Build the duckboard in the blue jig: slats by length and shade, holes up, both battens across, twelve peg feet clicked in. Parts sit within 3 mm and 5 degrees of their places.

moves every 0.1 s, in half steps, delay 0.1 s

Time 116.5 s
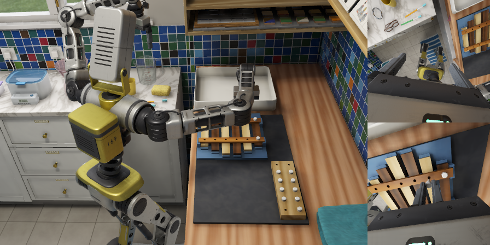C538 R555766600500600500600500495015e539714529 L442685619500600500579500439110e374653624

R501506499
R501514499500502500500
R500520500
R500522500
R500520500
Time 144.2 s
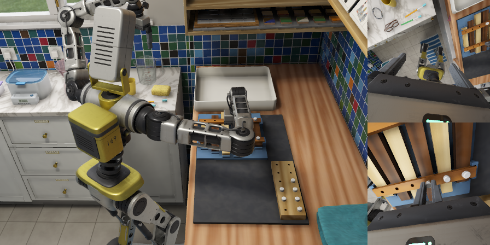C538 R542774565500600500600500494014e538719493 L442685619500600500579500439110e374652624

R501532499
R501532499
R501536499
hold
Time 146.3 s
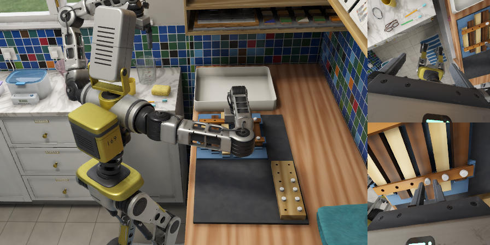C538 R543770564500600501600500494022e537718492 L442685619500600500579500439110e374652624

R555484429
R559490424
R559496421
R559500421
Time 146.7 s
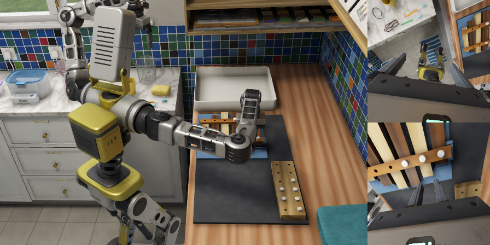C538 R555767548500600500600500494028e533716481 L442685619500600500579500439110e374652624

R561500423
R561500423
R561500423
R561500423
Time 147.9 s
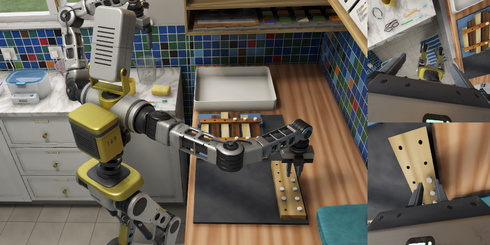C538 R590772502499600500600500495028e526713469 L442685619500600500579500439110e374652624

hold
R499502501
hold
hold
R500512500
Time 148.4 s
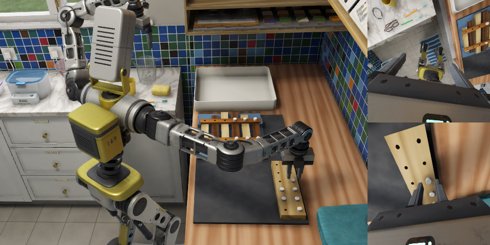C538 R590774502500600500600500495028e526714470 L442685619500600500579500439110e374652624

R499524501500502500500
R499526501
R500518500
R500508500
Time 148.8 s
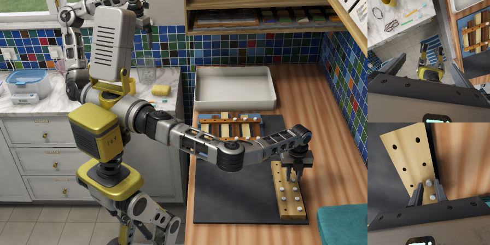C538 R590778503500600500600500494028e526714470 L442685619500600500579500439110e374652624

hold
hold
R500500500500500500472
hold
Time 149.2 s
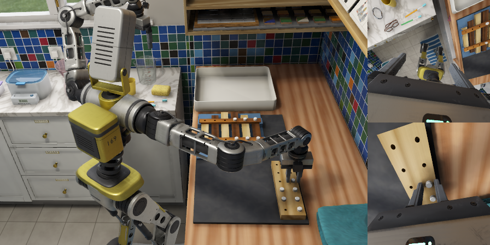C538 R590779503500600500600500494028e526714470 L442685619500600500579500439110e374652624

hold
hold
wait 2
R500474500
R499444501
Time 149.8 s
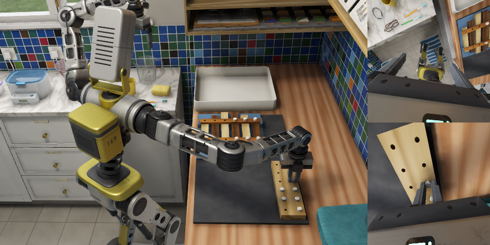C538 R590778503500600500600500494015e526714470 L442685619500600500579500439110e374652624

R496420504
R491410516
R473430546500500500500
R454460576
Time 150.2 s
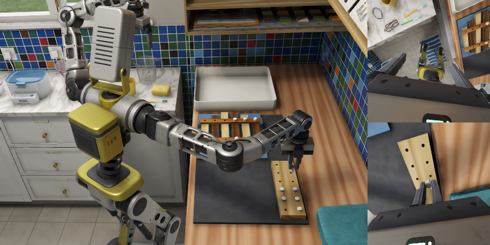C538 R588761505500600500600500494015e526713469 L442685619500600500579500439110e374652624

R446480591
R445492595
R443498594
R443500594
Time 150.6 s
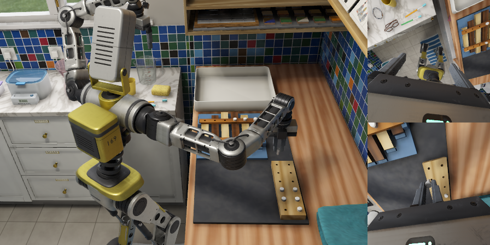C538 R576757526500600500600500494015e528713472 L442685619500600500579500439110e374652624

R443502594e524504540 Le499500499
R443502594
R445498595
R443500594
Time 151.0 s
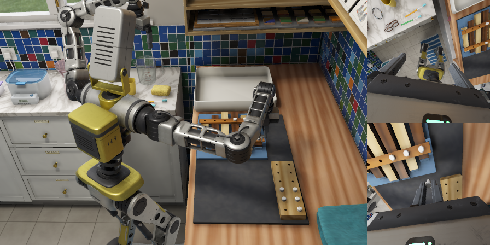C538 R564757547500600500600500494015e533715481 L442685619500600500579500439110e374652624

R445500593
R445502593
R443502594e519500578
R443500594
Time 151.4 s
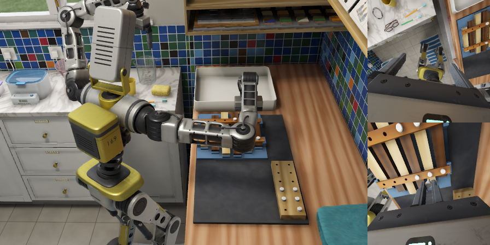C538 R551757568500600500600500494015e539716496 L442685619500600500579500439110e374652624

R445500595
R445506593
R447514590
R451524582
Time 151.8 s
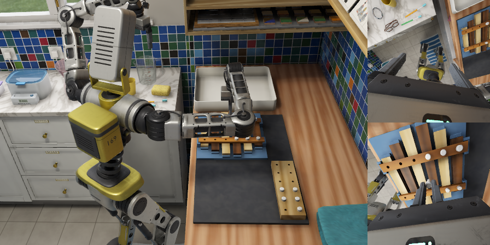C538 R539758589500600499600500494015e541717516 L442685619500600500579500439110e374652624

R464532559
R481536534
R492528515
R499516504
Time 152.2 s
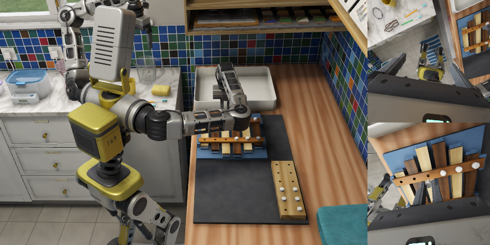C538 R532765600500600500600500494015e539720529 L442685619500600500579500439110e374652624

R500508500
hold
hold
hold
R501506499
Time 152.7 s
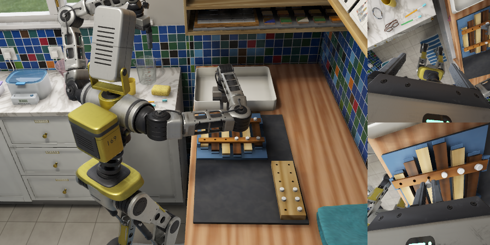C538 R532766601500600500600500494015e539721529 L442685619500600500579500439110e374652624

R501512499
R500518500
R500520500
R500520500
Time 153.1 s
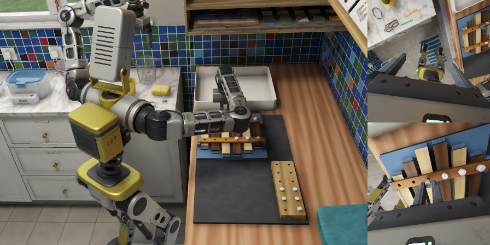C538 R532768600500600500600500494015e539722529 L442685619500600500579500439110e374652624

R500518500
R500518500
R500520500
R501526496
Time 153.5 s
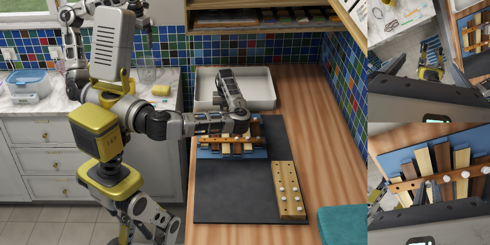C538 R532773601500600501600500494015e539723529 L442685619500600500579500439110e374652624

R501532496
R501536496
R501538496
R501540496
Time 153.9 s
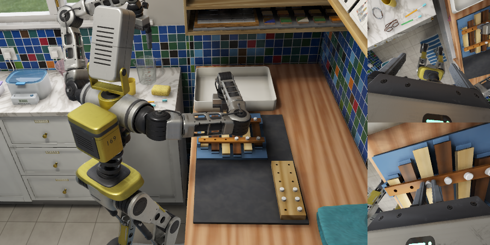C538 R532775601500600501600500494015e539725528 L442685619500600500579500439110e374652624

hold
R501524496
R501508496
R501504496
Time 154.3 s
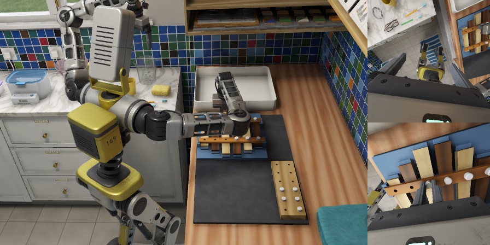C538 R532775601500600501600500494015e539725528 L442685619500600500579500439110e374652624

hold
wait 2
R500500500500500500500
hold
hold
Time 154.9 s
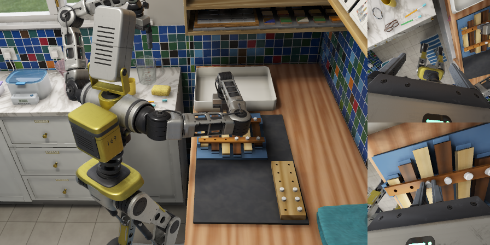C538 R532775601500600501600500494015e539725528 L442685619500600500579500439110e374652624

hold
R500500500500500500510
R500500500500500500507
hold
R502484494497500500500
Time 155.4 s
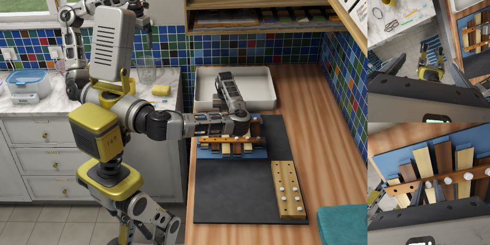C538 R532775601500600501600500494022e539725528 L442685619500600500579500439110e374652624

R506464487
R516462461
R530476427500500500506
R539486411
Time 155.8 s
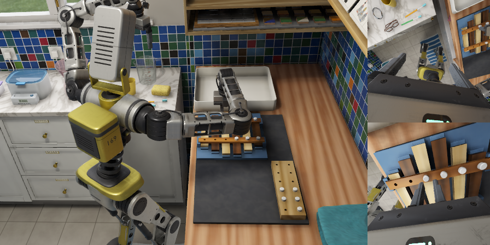C538 R534770596500600500600500494022e540722525 L442685620500600500579500439110e374652624

R540494407
R538498406
R538500406
R540500407
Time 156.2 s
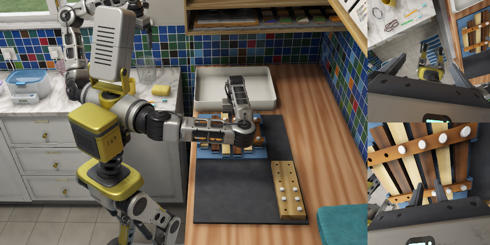C538 R542768576500600500600500494028e540720504 L442685619500600500579500439110e374652624

R540500407
R540500407
R540500407
R540500407
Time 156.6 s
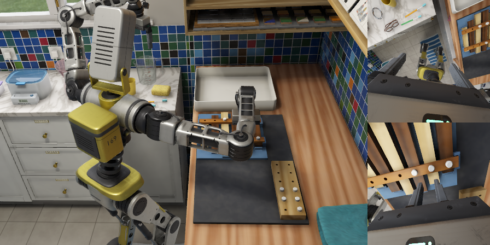C538 R551768555500600500600500494028e535717485 L442685619500600500579500439110e374652624

R541500405
R541500405
R538500406
R540500407
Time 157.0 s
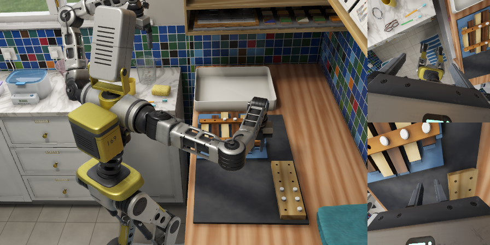C538 R560768534500600500600500494028e526713470 L442685619500600500579500439110e374652624

R540502407e466494459
R540502407e467498465
R540502407e473494473
R539506408e478490480
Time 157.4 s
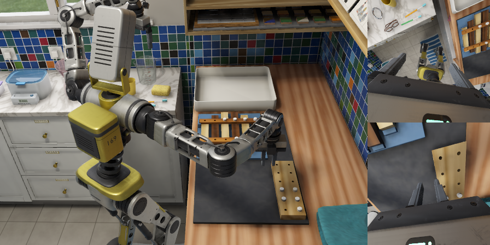C538 R568768513500600500600500494028e518711461 L442685619500600500579500439110e374652624

R537510413
R529516432
R519524455
R511522478
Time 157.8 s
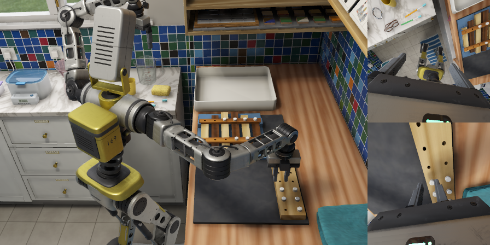C538 R576770494500600500600500494028e514709457 L442685619500600500579500439110e374652624

R504514493
R500506500
R499502501
hold
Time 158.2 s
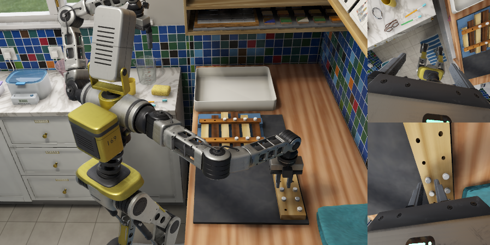C538 R577773491500600500600500494028e514709457 L442685619500600500579500439110e374652624

hold
R499514501
R499524501
R499524501
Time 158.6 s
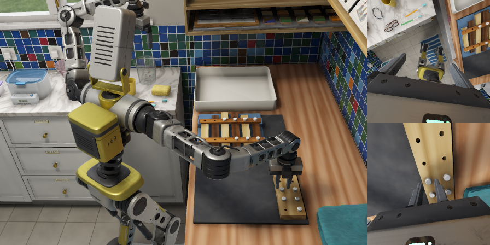C538 R577776491500600500600500494028e514709457 L442685619500600500579500439110e374652624

R500518503
R499510501
hold
hold
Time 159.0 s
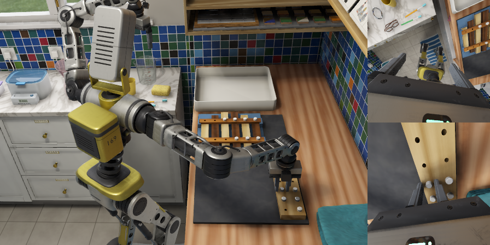C538 R577779492500600500600500494028e515709458 L442685619500600500579500439110e374652624

R500500500500500500472
hold
hold
R500500500
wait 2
R500474500
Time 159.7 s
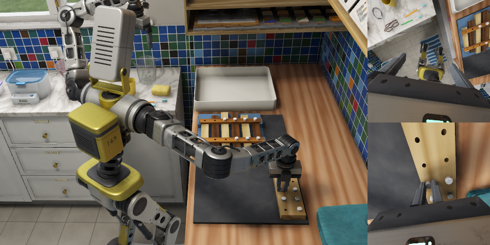C538 R577779492500600500600500494015e515709458 L442685619500600500579500439110e374652624

R500444500
R497418503
R492408512e497502497
R474428541e499506499
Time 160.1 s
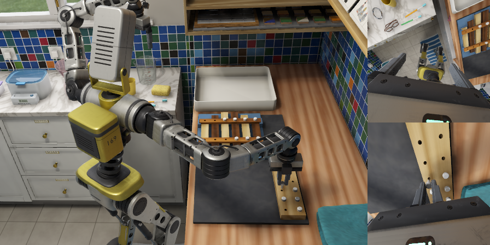C538 R577768492500600500600500494015e514708457 L442685619500600500579500439110e374652624

R455458572
R443480588
R440492591
R440498591
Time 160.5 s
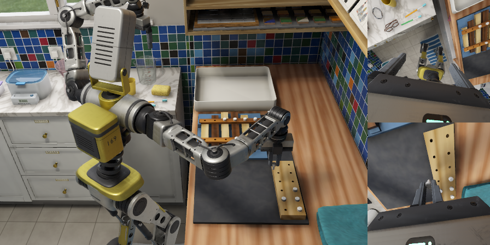C538 R568756506501600500600499494015e515709458 L442685619500600500579500439110e374652624

R442500593
R442500593
R442500590
R442500590
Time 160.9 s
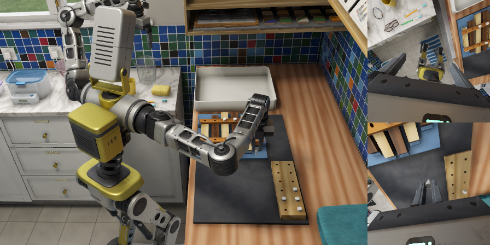C538 R555756526501600500600499494015e521710464 L442685619500600500579500439110e374652624

R442500593
R442504593
R442508590
R444516587e539514577
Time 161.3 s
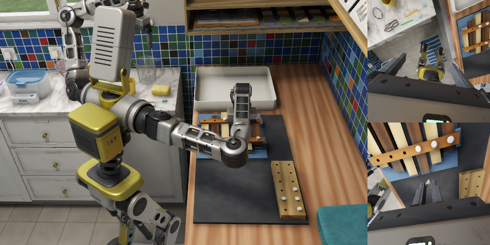C538 R542756547500600500600500494015e531715477 L442685619500600500579500439110e374652624

R448524580
R462532557
R479540532
R494530513
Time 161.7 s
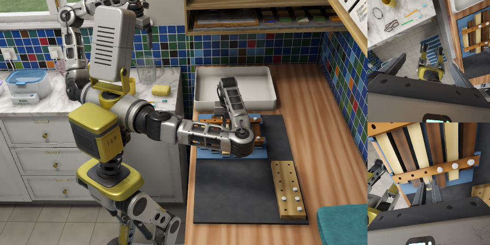C538 R531762564500600499600500494015e538718493 L442685620500600500579500439110e374652624

R499516501
hold
hold
hold
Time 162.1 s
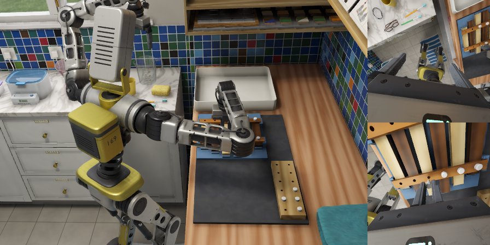C538 R530766565500600500600500494015e538720494 L442685619500600500579500439110e374652624

R501508501
R501516501
R501520501500498500500
R501520501
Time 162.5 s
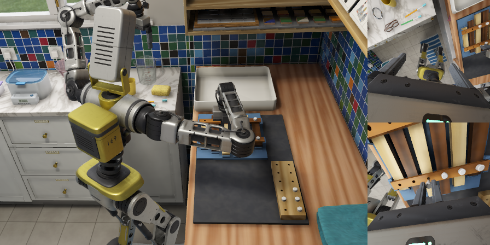C538 R531768566500600500600500494015e538720494 L442685619500600500579500439110e374652624

R501520501
R499518501
R499518501
R500520500
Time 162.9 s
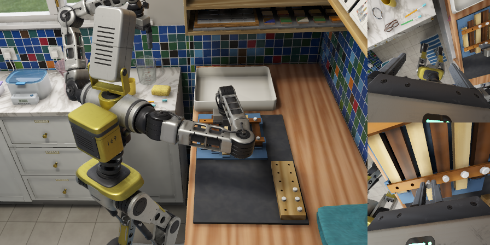C538 R531772566500600500600500495015e538721494 L442685619500600500579500439110e374652624

R501522499
R501524499
R501530499
R501530499
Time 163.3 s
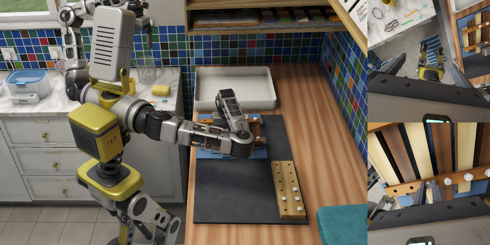C538 R531776566500600501600500495015e538722494 L442685619500600500579500439110e374652624

R501534499
hold
R501522499
R501508499
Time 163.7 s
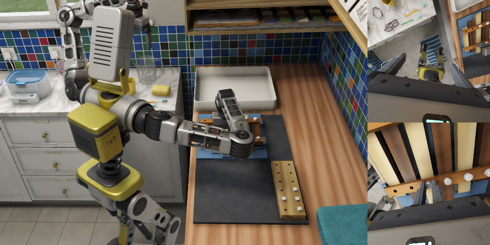C538 R531776566501600501600499495015e538723494 L442685619500600500579500439110e374652624

R501506499
R501504499
hold
hold
R500500500500500500500
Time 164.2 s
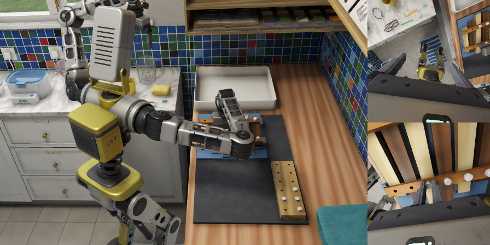C538 R531776566500600500600500495015e538723494 L442685619500600500579500439110e374652624

hold
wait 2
R500500500500500500510
R500500500500500500507
hold
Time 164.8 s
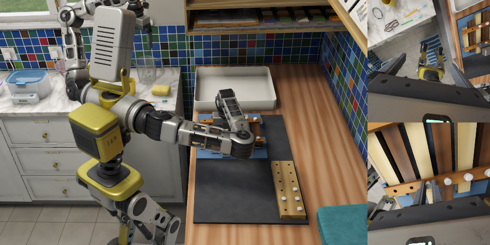C538 R531776566500600500600500495025e538723494 L442685619500600500579500439110e374652624

R503482497
R505462494
R524460470
R547472441499500501506
